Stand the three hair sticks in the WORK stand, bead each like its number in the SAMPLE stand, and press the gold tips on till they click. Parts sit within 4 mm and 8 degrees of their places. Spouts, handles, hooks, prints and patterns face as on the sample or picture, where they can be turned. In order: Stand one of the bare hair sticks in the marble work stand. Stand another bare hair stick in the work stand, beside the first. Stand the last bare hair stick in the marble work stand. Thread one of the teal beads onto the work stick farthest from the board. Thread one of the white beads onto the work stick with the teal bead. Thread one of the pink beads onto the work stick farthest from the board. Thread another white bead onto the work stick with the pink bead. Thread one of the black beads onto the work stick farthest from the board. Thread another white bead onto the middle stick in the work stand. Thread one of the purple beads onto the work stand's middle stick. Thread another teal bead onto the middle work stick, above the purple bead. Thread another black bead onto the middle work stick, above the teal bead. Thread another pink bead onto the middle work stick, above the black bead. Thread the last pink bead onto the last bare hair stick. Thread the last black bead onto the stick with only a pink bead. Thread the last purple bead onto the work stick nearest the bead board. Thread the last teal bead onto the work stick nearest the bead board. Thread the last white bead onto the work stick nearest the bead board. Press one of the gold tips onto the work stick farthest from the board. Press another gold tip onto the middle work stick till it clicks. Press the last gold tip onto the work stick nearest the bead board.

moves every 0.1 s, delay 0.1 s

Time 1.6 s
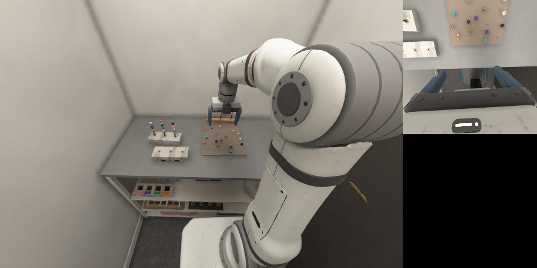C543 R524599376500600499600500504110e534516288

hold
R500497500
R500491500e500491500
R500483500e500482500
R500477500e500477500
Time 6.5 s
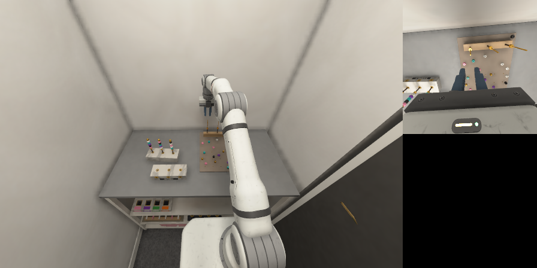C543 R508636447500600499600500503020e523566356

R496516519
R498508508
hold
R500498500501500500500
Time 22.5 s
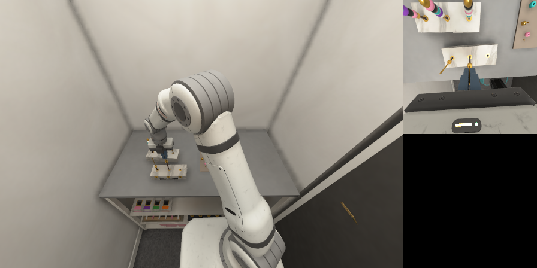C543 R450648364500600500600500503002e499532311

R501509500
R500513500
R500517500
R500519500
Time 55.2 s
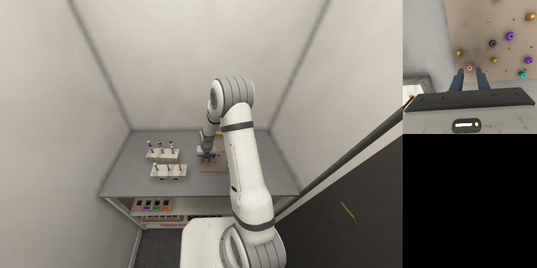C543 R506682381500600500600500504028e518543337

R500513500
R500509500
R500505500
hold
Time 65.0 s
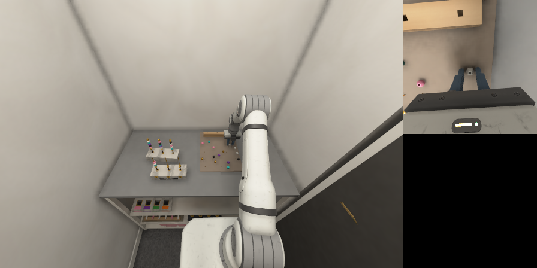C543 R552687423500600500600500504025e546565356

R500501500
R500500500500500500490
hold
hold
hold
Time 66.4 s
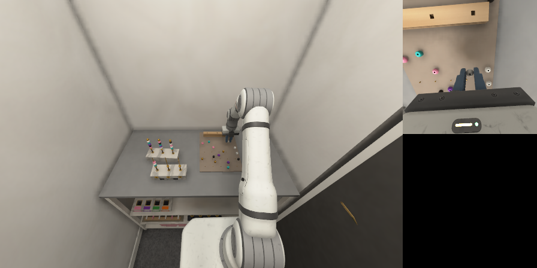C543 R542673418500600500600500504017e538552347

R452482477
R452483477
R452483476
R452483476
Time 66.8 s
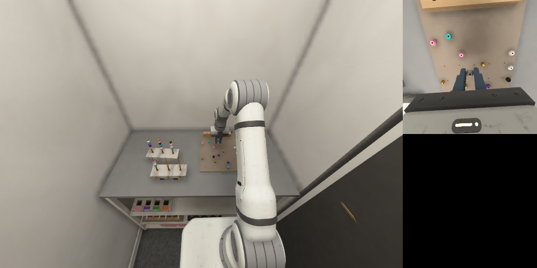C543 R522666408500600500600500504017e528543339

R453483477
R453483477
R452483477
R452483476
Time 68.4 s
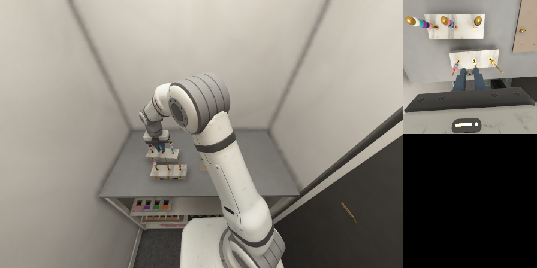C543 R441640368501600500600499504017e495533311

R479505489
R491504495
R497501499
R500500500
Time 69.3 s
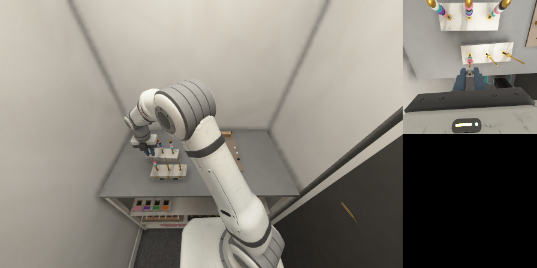C543 R432643364500600500600500504017e491536311

R500509500
R500507500
R500507500
R501511500
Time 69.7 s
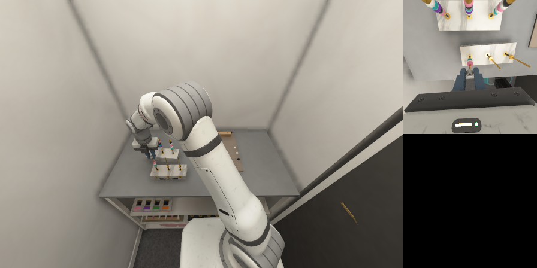C543 R432647364500600500600500504017e490537312

R501515499
R500518499
R500518500
R500512500
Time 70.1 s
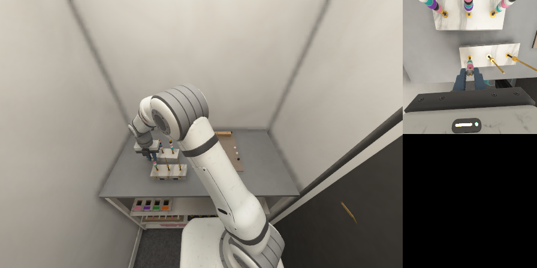C543 R433654364500600500600500504017e487540315

R500504500
hold
hold
hold
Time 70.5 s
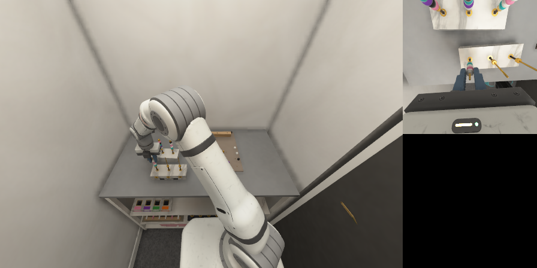C543 R432656364500600500600500504017e487540315

hold
R501500500500500500508
hold
R500500500
hold
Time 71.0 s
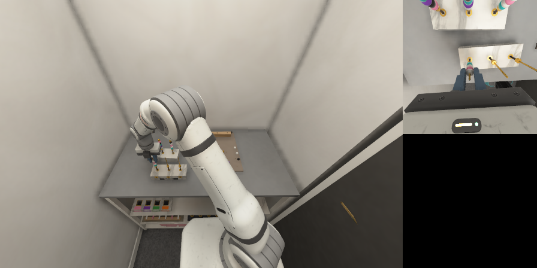C543 R433656364500600500600500504023e487540315

R500497500
R500485500
R502473500
R512468504
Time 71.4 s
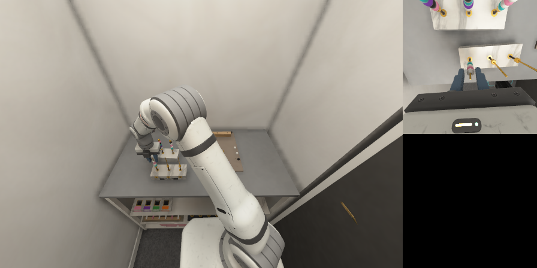C543 R433652364500600500600500504025e489538313

R525472509500501500500
R539483514
R549494517500501500500
R553499518500502500500
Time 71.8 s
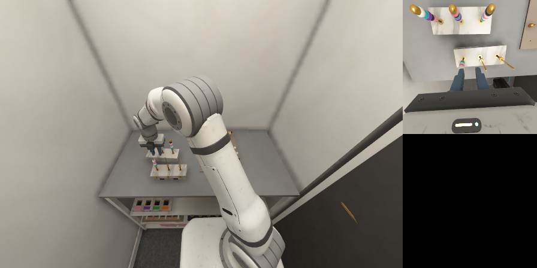C543 R445643368500600500600500503025e499532312

R553500519
R552503519
R552507518500501499500
R551514517500502499500
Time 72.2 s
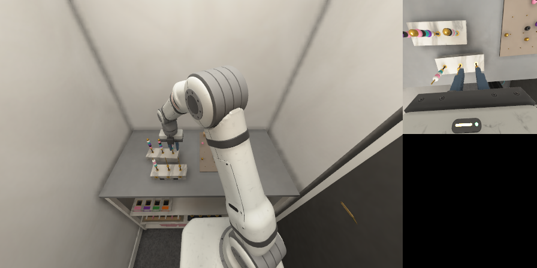C543 R467643376499600500600501501025e509529314

R548521517
R546526517500502500500
R545528516
R546528516501502499500
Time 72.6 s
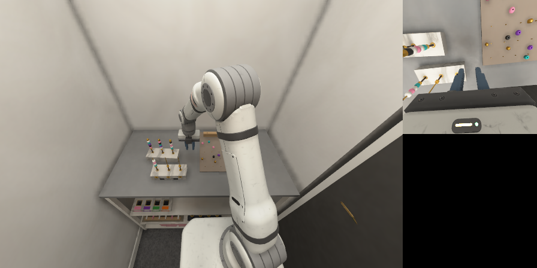C543 R488653384499600499600501498025e516532322

R546528515
R545529515500501499500
R544529516500501500500
R540528515500502500500
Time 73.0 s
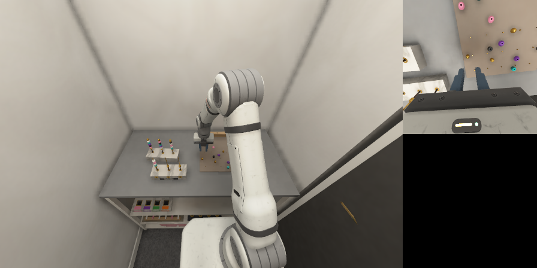C543 R507665390500600499600500496025e523538332

R534527512
R522525507
R512521504
R505512501
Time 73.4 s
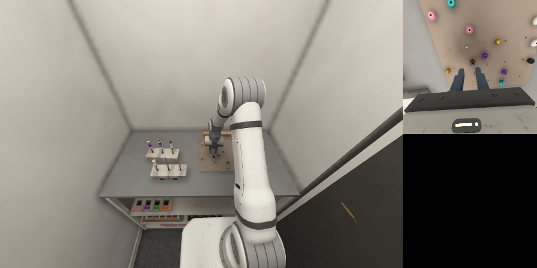C543 R519676395500600499600500495025e527544340

hold
hold
R499499500
hold
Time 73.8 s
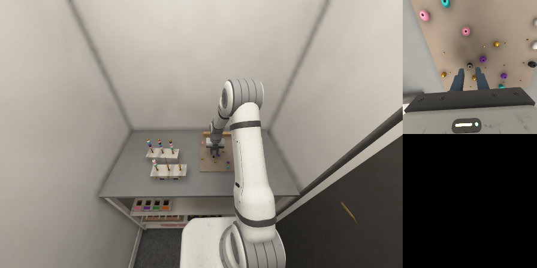C543 R520678395500600500600500495025e527545341

hold
R500507500
R500515500
R500519500
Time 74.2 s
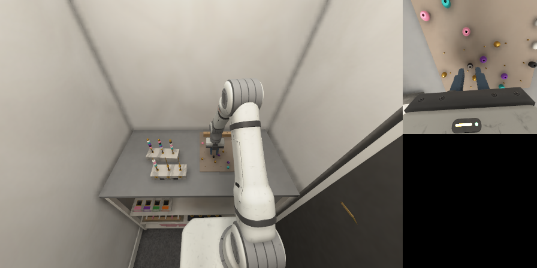C543 R520680395500600500600500495025e527547343

R500517500
R500513500
R500509500
R500505500
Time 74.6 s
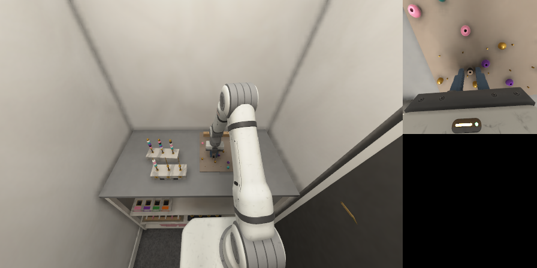C543 R520687396500600500600500495025e527551346

hold
hold
R500499499500500500489
hold
R500500500
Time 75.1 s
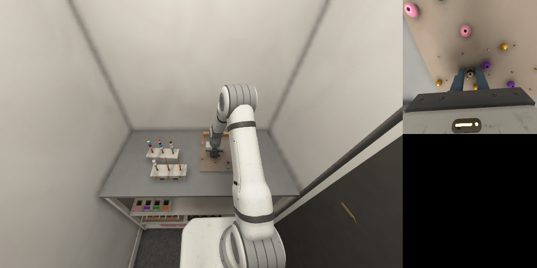C543 R520688395500600500600500495025e527551346

hold
R500500500500500500497
hold
hold
R500488500
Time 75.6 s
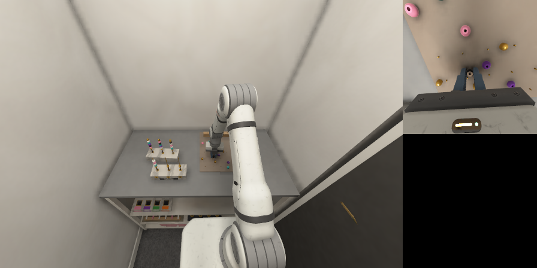C543 R520688395500600500600500495015e527551346

R499475499
R493468497
R485467495
R473467491500499500500
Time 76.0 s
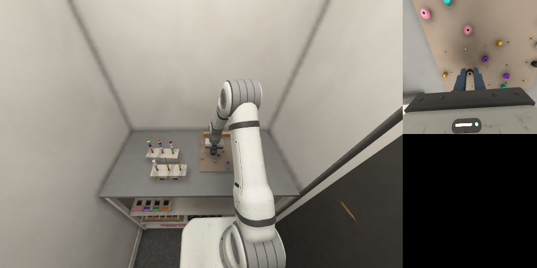C543 R517676394500600500600500495015e526543339

R463467487
R457468484500499500500
R456469484500498500500
R456469485
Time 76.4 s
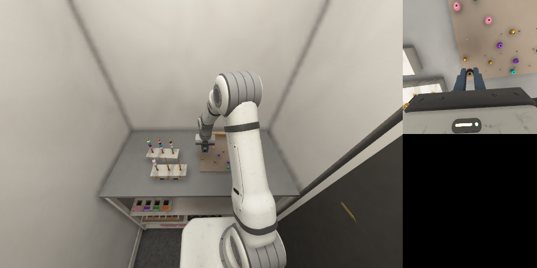C543 R500662388500600500600500497015e519535328

R456469485500499500500
R456469484500499500500
R456470484500498501500
R454472484
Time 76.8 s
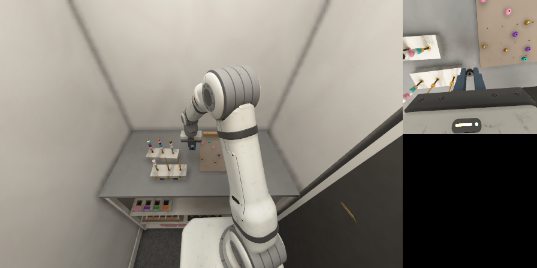C543 R481649381500600501600500499015e513530318

R452476483499498500500
R450483482
R449490482
R448494482500499501500
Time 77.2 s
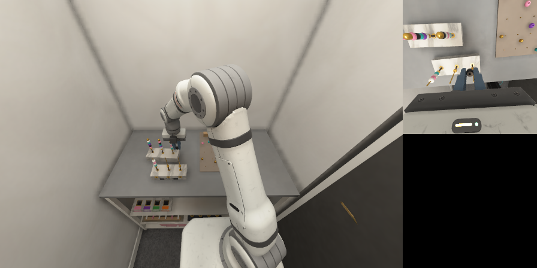C543 R460641374501600500600499501015e505530312

R448495482500498501500
R449495481
R452497483500499501500
R464502487
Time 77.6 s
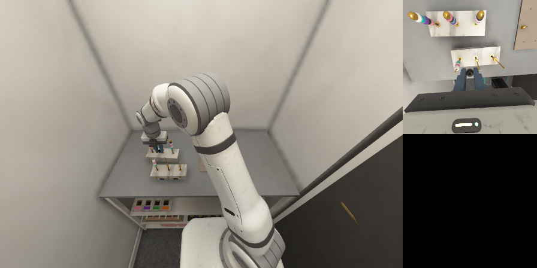C543 R439639366500600500600500503015e496533310

R478506492
R490504497500499500500
R497501499
hold
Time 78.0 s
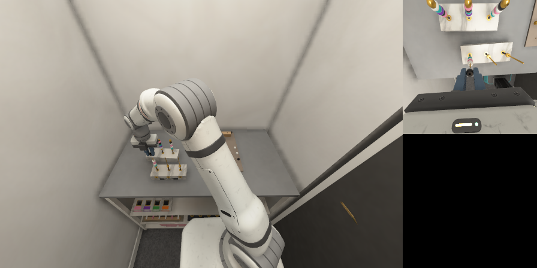C543 R432641364500600500600500504015e492535310

hold
hold
hold
R501507500
R501514500499500500500
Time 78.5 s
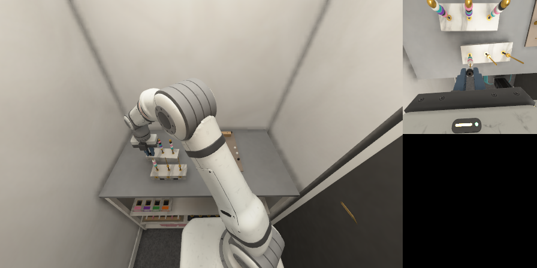C543 R433641364500600500600500504015e492535310

R501515500
R501510500
R501507499
R500508499
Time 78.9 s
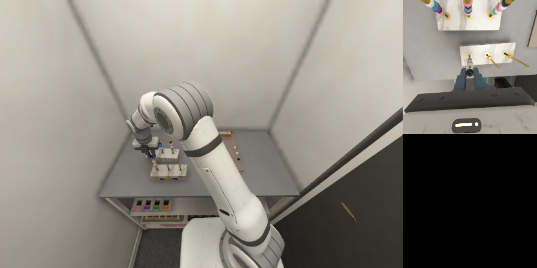C543 R433647364500600499600500504015e490537312

R499513500
R499516500
R499510500
R500503500
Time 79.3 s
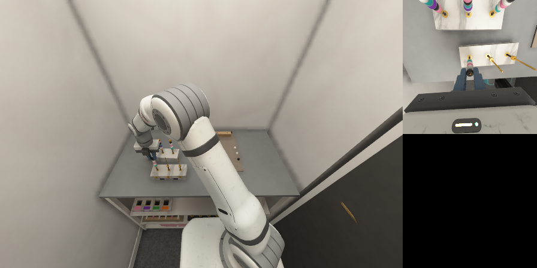C543 R433652363500600499600500504015e488539314

R500500500
hold
hold
hold
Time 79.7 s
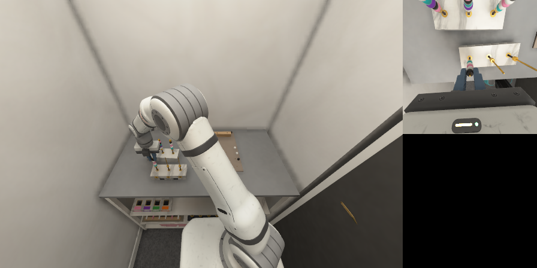C543 R433652364500600499600500504015e488539314

R500499500500500500508
hold
R500500500
hold
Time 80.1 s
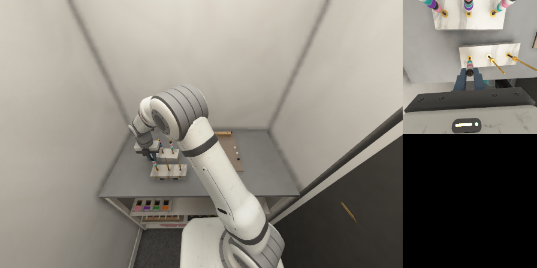C543 R433652364500600499600500504023e488539314

R501498500
R501488500
R504477501500500500504
R516475504
